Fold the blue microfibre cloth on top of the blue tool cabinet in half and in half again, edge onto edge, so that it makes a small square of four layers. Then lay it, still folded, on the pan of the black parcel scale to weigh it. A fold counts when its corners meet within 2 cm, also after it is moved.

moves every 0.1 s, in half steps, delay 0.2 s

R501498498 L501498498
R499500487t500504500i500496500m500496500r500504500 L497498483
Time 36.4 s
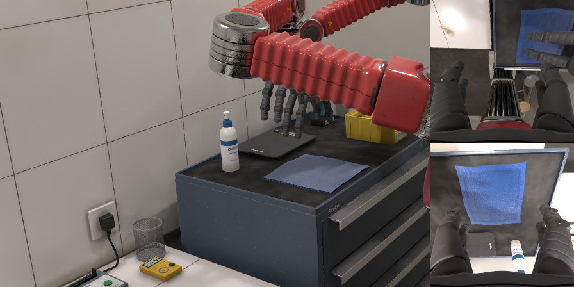C518 R550621637500600500435500424126t518426647i518574647m482574647r482426647e627538654 L536599603500600500565500576126t518574647i518426647m482426647r482574647e508547526

R497504470t500507500i500493500m500493500r500507500 L491498459
R493510448t500510500i500490500m500490500r500510500 L485496432
R491514431500498500500t500510500i500490500m500490500r500510500 L482496415
R491514434t500509500i500490500m500490500r500510500 L480496409
R493512445502498501500t500507500i500490500m500490500r500510500 L478496407
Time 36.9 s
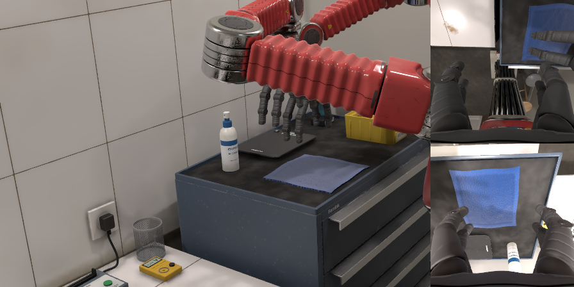C518 R549623629500600500435500424110t518437647i518563647m482563647r482437647e623538652 L533599592500600500565500576126t518574647i518426647m482426647r482574647e503547515

R494508461t500505500i500489500m500489500r500511500 L478496407
R499504474t500505500i500489500m500489500r500511500 L480498409
R499500487t500506500i500489500m500489500r500511500 L483498421e492502420
Rt500507500i500489500m500489500r500511500 L487498436
R501498498t500508500i500489500m500489500r500511500 L493496462
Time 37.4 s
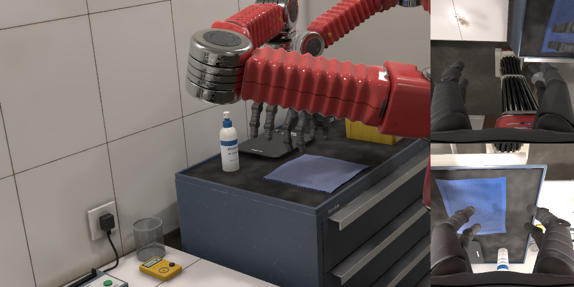C518 R547626620500600501436501423084t518447647i518547647m482547647r482453647e618537649 L528599569500600501565500576126t518574647i518426647m482426647r482574647e499549493

Rt500508500i500489500m500489500r500511500 L497498483
Rt500509500i500488500m500488500r500512500
Rt500509500i500488500m500488500r500512500
Rt500509500i500488500m500488500r500512500
Rt500510500i500494500m500494500r500506500
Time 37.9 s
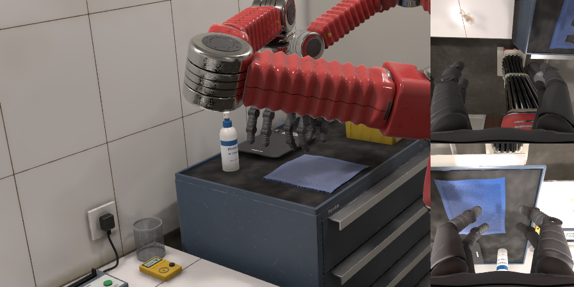C518 R547626619500600500436500423055t518460647i518531647m482531647r482469647e618537649 L526599564500600500565500576126t518574647i518426647m482426647r482574647e499550488

R501496498t500510500i500495500m500495500r500505500 L501496498
R504494498t500511500 L502494497
Rt500506500
Rt500506500
Rt500504499i500494498m500494498r500506498
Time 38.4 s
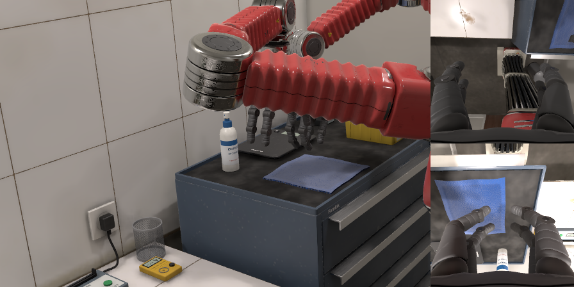C518 R548625619500600500436500423031t518475647i518522647m482522647r482478647e618537649 L527599564500600500565500576126t518574647i518426647m482426647r482574647e499549487

Rt500502500i500499500m500499500r500501500
R497504500
R487528511
R476558522498500499500
R471584526i500501500m500501500r500499500
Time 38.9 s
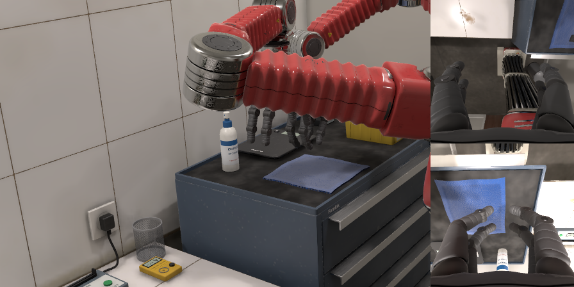C518 R547628620500600501436500423027t518478647i518521647m482521647r482479647e617539649 L527599564500600500565500576126t518574647i518426647m482426647r482574647e499549487

R474594523
R484590515
R491572509
R498550503
R500532500
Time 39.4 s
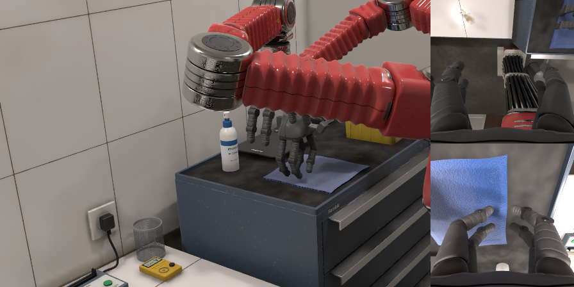C518 R541650625501600499436500423028t518478647i518522647m482522647r482478647e610553649 L527599564500600500565500576126t518574647i518426647m482426647r482574647e499549487

R501516498
R501510498
R501508498
R501504498
Rr500499501
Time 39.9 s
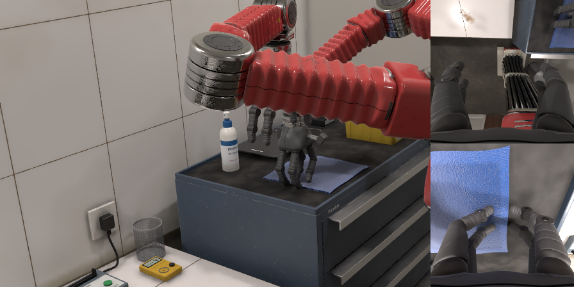C518 R541653626501600500436501424027t518478647i518522647m482522647r482479646e609556649 L527599564500600500565500576126t518574647i518426647m482426647r482574647e499549487

R501502498
R501502498499498502500
hold
Rr500499501
hold
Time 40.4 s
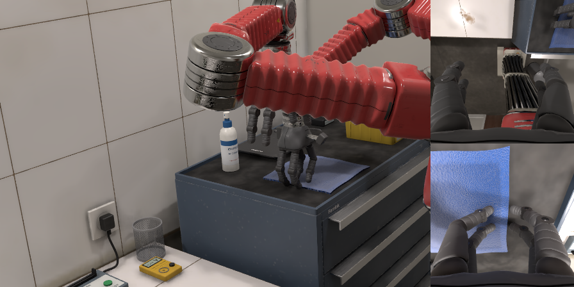C518 R541653625500600500436500423028t518478647i518522647m482522647r482479646e609555649 L527599564500600500565500576126t518574647i518426647m482426647r482574647e499549487

Rt500503500i500497500m500497500r500501501
R504502501t500505500i500494500m500494500r500505500
R505502504t500505500
R506502505t500505500i500494500m500494500r500505500
R506502505t500505500i500494500m500494500r500504500
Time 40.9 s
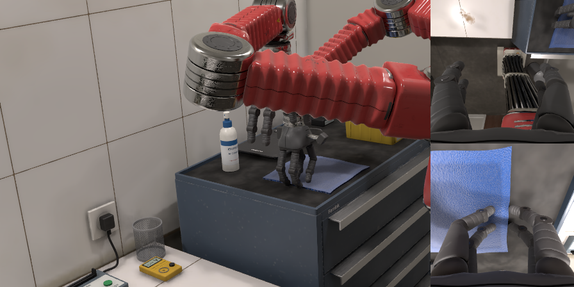C518 R541653626500600500436500423019t518482647i518517647m482517647r482482646e610555649 L527599564500600500565500576126t518574647i518426647m482426647r482574647e499549487

R506502505t500505500i500494499m500494499r500504500
R508502503t500505500i500494499m500494499r500504500
R508502503t500505500i500494500m500494500r500503501
R508502503t500504500r500503501
Rt500504500i500494500m500495500r500503501
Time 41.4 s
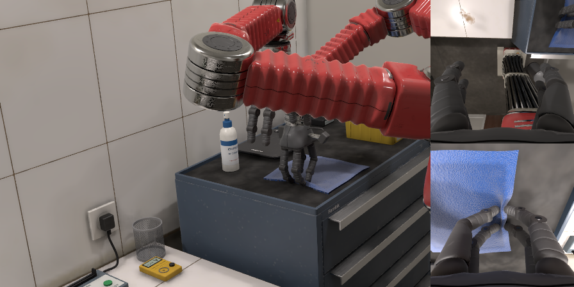C518 R542653627500600500436500423005t518489646i518510647m482509647r482489646e611555650 L527599564500600500565500576126t518574647i518426647m482426647r482574647e499549487

R504502501t500505500i500492499m500493499r500504500
Rt500505500i500496499r500505500
Rt500501499m500495499r500506500
Rm500497499
Rt500509496i500485494m500486494r500510495
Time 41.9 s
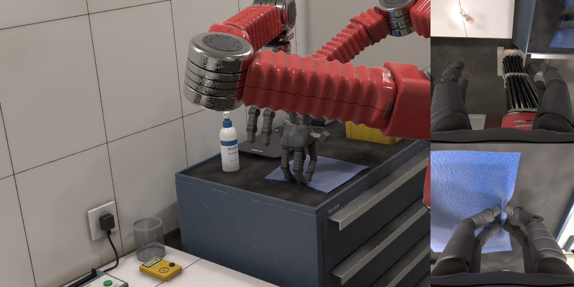C518 R543653628500600500436500423004t518491648i518510649m482509649r482490648e611555650 L527599564500600500565500576126t518574647i518426647m482426647r482574647e499549487

Rt500519491i500473485m500473485r500523487
Rt500527486i500462476m500462475r500534478
R502492501497500500500t500527484i500461474m500462474r500535477
R509468509487500508500
R519444519477500518500
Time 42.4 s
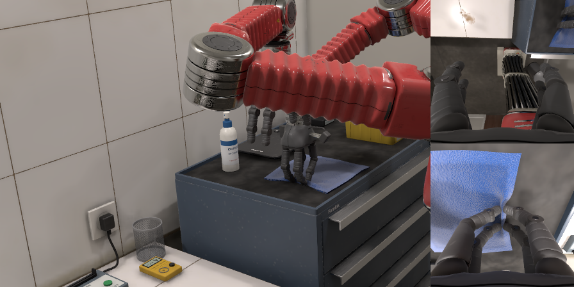C518 R543653628500600500436500423001t518492647i518509648m482507648r482491647e612555651 L527599564500600500565500576126t518574647i518426647m482426647r482574647e499549487

R531430532468502526500t500526485 L504496501
R541432542464500528500
R547444554463500530500
R552462560463500530500
R561484569467500525500
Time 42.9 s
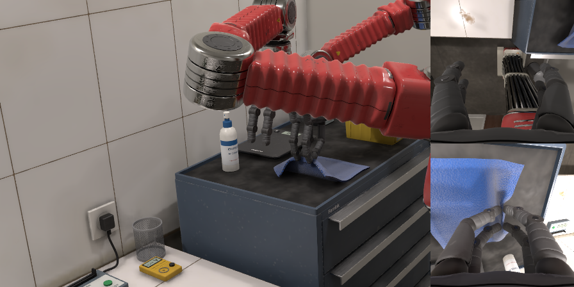C518 R550638636479594474440466428001t518492647i518509648m482508648r482492646e639556664 L527598564500600500565500576126t518574647i518426647m482426647r482574647e499549488

R565506574473500520500
R561532569485500511500
R553552553
R542568538
R529566521500500500500
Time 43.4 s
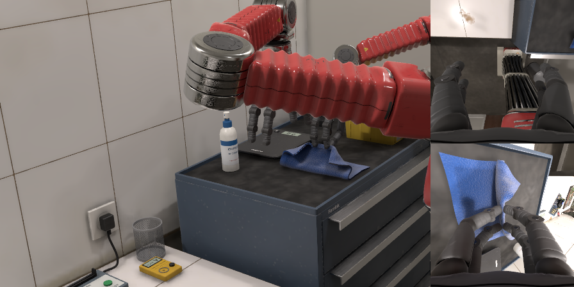C518 R564642653466584457446445436001t518493647i518509648m482508648r482492646e662568669 L527598564500600500565500576126t518574647i518426647m482426647r482574647e499549488

R516542509
hold
hold
hold
hold
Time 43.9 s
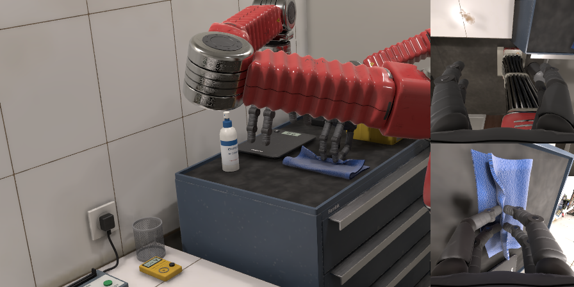C518 R568651656466583457446445436001t518493647i518509648m482508648r482492646e664573669 L527599564500600500565500576126t518574647i518426647m482426647r482574647e499549488

R500494500t500523487i500464477m500466477r500531481
R501490498t500507494i500483489m500484489r500513491
R503486500t500487499i500508497m500510497r500490499
R505484504t500479500i500520499m500521499r500480501
R509482509t500478501i500523500m500523500r500477502
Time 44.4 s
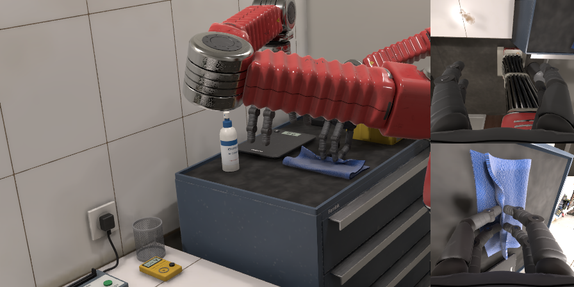C518 R568650656466584457446445436003t518490645i518509646m482509646r482491644e664572669 L527599564500600500565500576126t518574647i518426647m482426647r482574647e499549488

R512478511t500488501i500516501m500516501r500484502
R519468519t500497500i500506500m500506500r500494500
R521462523502498501500
R516462519512484504500m500499500r500501500
R506466512522470506500e497476500
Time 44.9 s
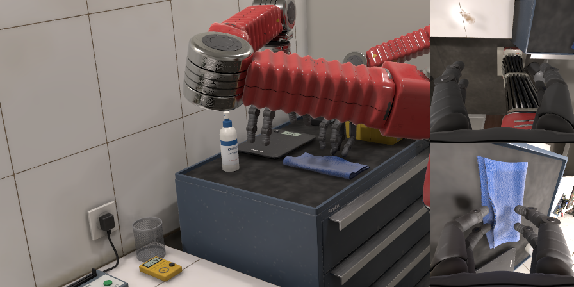C518 R571643660466584457446445436043t518470646i518530646m482530646r482470646e668570669 L527599564500600500565500576126t518574647i518426647m482426647r482574647e499549488

R498470506529458508500e486474499
R492472504531450508500
R491476506532448506500
R488476506534448505500
R486480505532446504500
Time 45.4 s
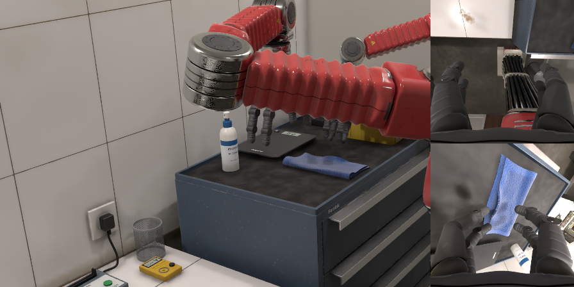C518 R571637663474591467478461410043t518471646i518530646m482529646r482471647e665564669 L527599564500600500565500576126t518574647i518426647m482426647r482574647e499549488

R482480504529446501500
R478480506527444500500
R476480505527444497500
R474482506525442496500
R470482508525442496500
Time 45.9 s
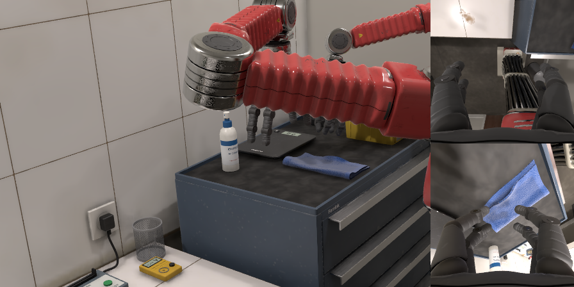C518 R566633665486597482525486404043t518471646i518530646m482529646r482471647e655561668 L527599564500600500565500576126t518574647i518426647m482426647r482574647e499549488

R464482508524442495500e438480487
R460482508520444493500e433480483
R460484508516454492500
R462486507513464492500
R474490506509476494500
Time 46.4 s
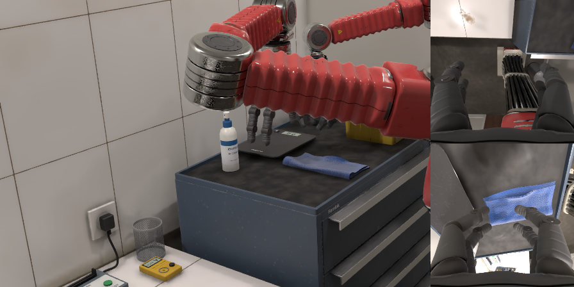C518 R557629667497600495567499426043t518471646i518530646m482529646r482471647e640556665 L527598564500600500565500576126t518574647i518426647m482426647r482574647e499549488

R483494503504486498500
R492496501503494500500
hold
hold
hold
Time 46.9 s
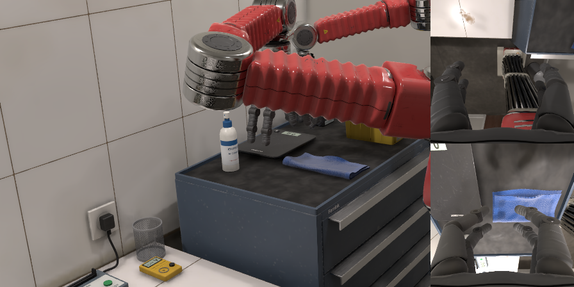C518 R553628669500600500576500435043t518471646i518530646m482529646r482471647e634556663 L527599564500600500565500576126t518574647i518426647m482426647r482574647e499549488

R494510498t500503500i500497500m500497500r500504500
R484532495500504500500t500504500i500495500m500496500r500505500
R476558492500506500500t500504500m500496500r500505500
R474576491500508500500t500504500i500496500m500496500r500504500
R481580491502508501500i500496500m500496500r500504499
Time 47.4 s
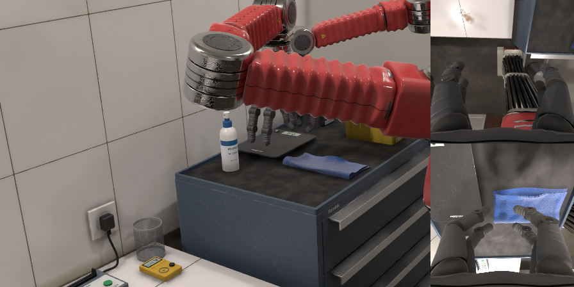C518 R549634668500600500574500433036t518474646i518526646m482526646r482475647e630559662 L527599564500600500565500576126t518574647i518426647m482426647r482574647e499549488

R489568495t500510497i500485496m500485496r500515495
R495552496t500501500i500498500m500499500r500501500
R498536499t500505499i500493498m500493498r500507498
R501522498t500496502i500506502m500506502r500493503
R501510498
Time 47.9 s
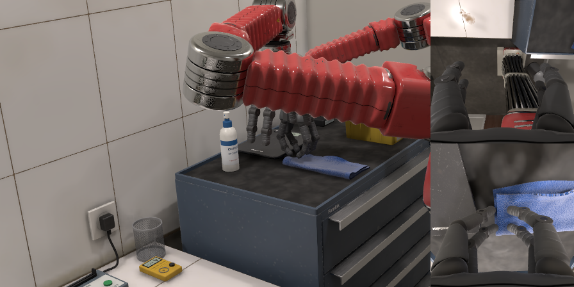C518 R546651667500600500572500431021t518480645i518518645m482518645r482483645e625568660 L527599564500600500565500576126t518574647i518426647m482426647r482574647e499549488

R501506498r500494502
R503506500i500504501m500504501
Ri500504501
Rm500504502
Ri500505502
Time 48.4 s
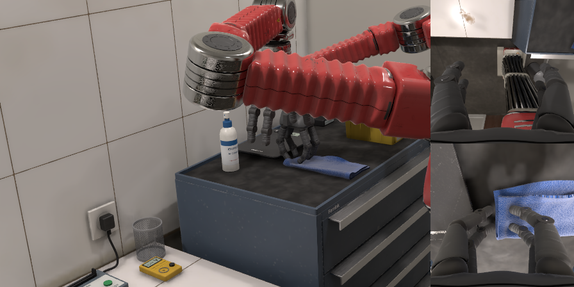C518 R546653667499600500572501431026t518478647i518520646m482520646r482478647e625569660 L527599564500600500565500576126t518574647i518426647m482426647r482574647e499549488

Rm500505502
Ri500505502
R504504498i500505502
Ri500505502m500505502
R505504496t500504500i500499501m500498501r500504500
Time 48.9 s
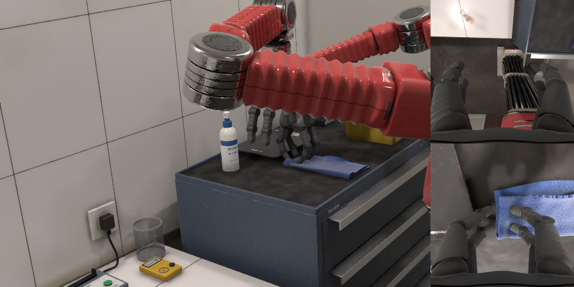C518 R546653667499600500572501431027t518478647i518521646m482521646r482478647e625569660 L527599564500600500565500576126t518574647i518426647m482426647r482574647e499549488

R506504495t500505500i500496501m500496501r500506500
R508504493t500505500i500496500m500495500
R506504495t500505500i500496500m500495500r500506500
R506504495t500505500i500496500m500495500r500506500 L500498500
R506504495t500505500i500496501r500506500
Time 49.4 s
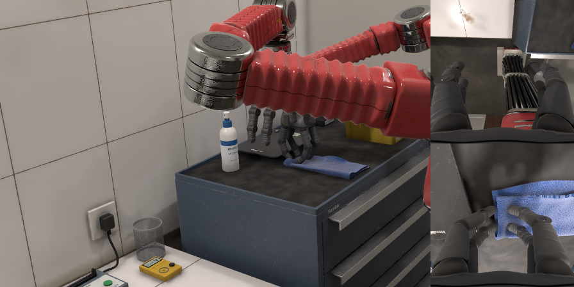C518 R547653666500600500572500431017t518483647i518516646m482516646r482484647e625569660 L527599564500600500565500576126t518574647i518426647m482426647r482574647e499549488

R506502495t500505500i500497501m500496501r500506500
R506504495t500505500i500496501m500496501r500507500
R506504495t500506499i500496500m500495500r500508498
R508504493t500507499i500495500m500494500r500505498
R508504493t500502499i500495500m500499500
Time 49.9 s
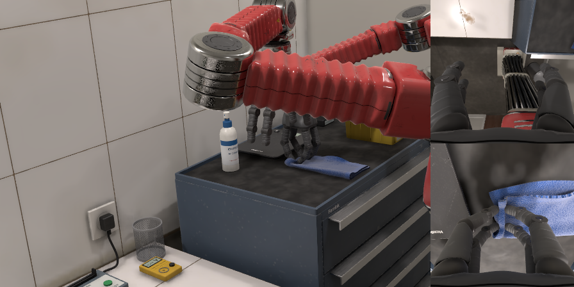C518 R548652665499600500572501431007t518488648i518511647m482511647r482486649e626568661 L527599564500600500565500576126t518574647i518426647m482426647r482574647e499549488

R505504496i500495501
Ri500495500
Ri500494500
Rt500508497i500492496m500493497r500512495
Rt500517492i500480489m500480490r500525488
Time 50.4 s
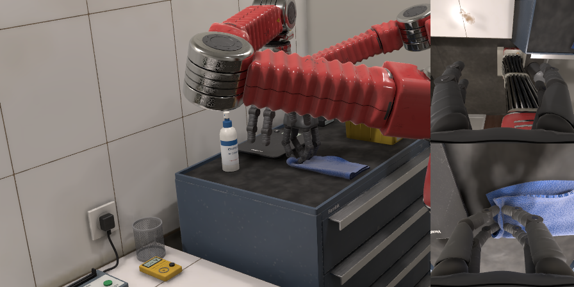C518 R548652665499600501572501431002t518488648i518506647m482509646r482487648e627568661 L527599564500600500565500576126t518574647i518426647m482426647r482574647e499549488

Rt500526486i500470479m500469481r500535479
Rt500527485i500467477m500468480r500536477
Rt500526485
R505484496504500505500
R514458491511500515500
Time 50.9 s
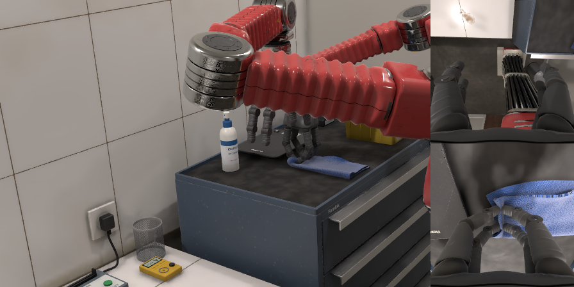C518 R548653665500600501572501431000t518490647i518506646m482507645r482490647e627568661 L527599564500600500565500576126t518574647i518426647m482426647r482574647e499549488

R529438481520498524500
R541432471525498530500
R551438460528496533500
R557450452530496534500
R567466445528496533500
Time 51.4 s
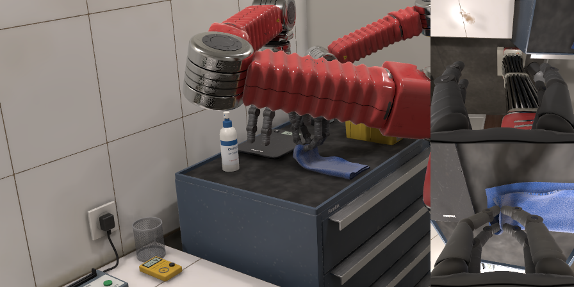C518 R555640660479596518570528434000t518490647i518505646m482507645r482490647e644559666 L527598564500600500565500576126t518574647i518426647m482426647r482574647e499549488

R575484438523496529500i500468478
R578508438519496521500e557518507
R571532440512496511500e534526505
R559552449505496504500e519536504
R543566465503496500500e502544504
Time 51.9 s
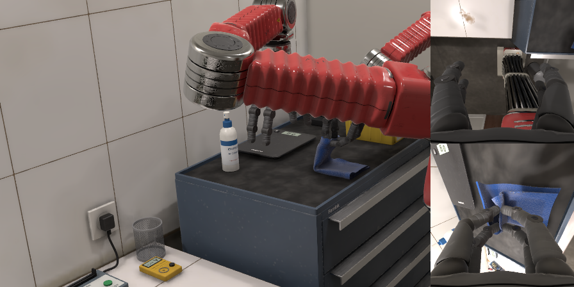C518 R572638646458584534563554444000t518490647i518505646m482506645r482490647e662560669 L527598564500600500565500576126t518574647i518426647m482426647r482574647e499549488

R528560478e496540502
R513534489e496522502
Re497508500
hold
R501496498
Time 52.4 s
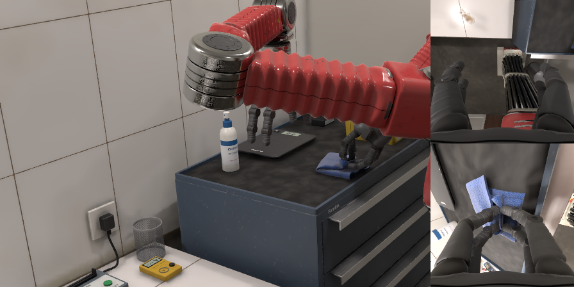C518 R579650641457584534564555446000t519490647i518505646m482506645r482490647e662568669 L527599564500600500565500576126t518574647i518426647m482426647r482574647e499550488

hold
R499486502496500495500
R492464507491500489500
R481444516484500481500
R471438523478500472500
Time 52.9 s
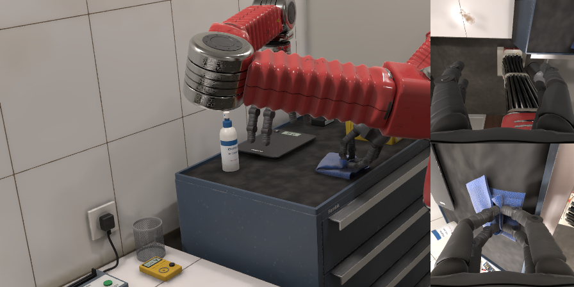C518 R578647641460586532566551445000t519490647i518505646m482506645r482490647e662565669 L527599564500600500565500576126t518574647i518426647m482426647r482574647e499549488

R463440530473502466500
R458450531470502463500
R455462534469502465500
R454474536469502465500
R453486537472504464500
